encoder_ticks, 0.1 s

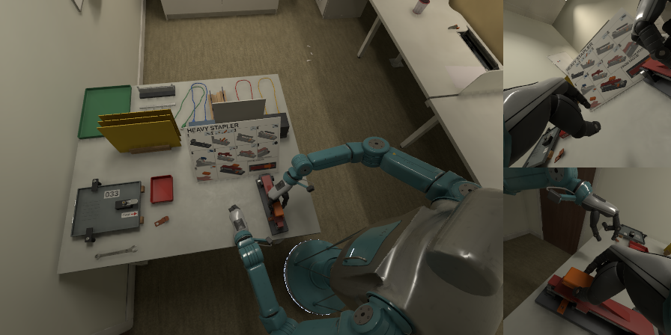R joints 73 11 -85 71 98 -48 -5, 451 97 974, -37 21 -90, 48 88 1, 17, tips 18 24 124, 17 68 125, 6 45 63. L joints 17 37 -14 108 38 -47 3, 546 253 993, 40 -14 -91, -85 31 -42, 19, tips 15 -23 124, 16 -71 125, 6 -43 74. Torso joints 389. Base. Camera 362 402 1966, 27 -32 -91, -69 -72 5
2873,2170,1082,2856,3165,1506,1990,17,18,24,124,17,68,125,6,45,63,2244,2464,1894,3277,2475,1514,2083,19,15,-23,124,16,-71,125,6,-43,74,389,0,0,2048

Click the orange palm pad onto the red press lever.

2860,2164,1075,2842,3159,1512,1980,2,20,62,109,21,33,110,6,45,62,2247,2464,1893,3274,2478,1514,2082,19,15,-22,124,15,-71,125,6,-43,74,388,0,0,2048
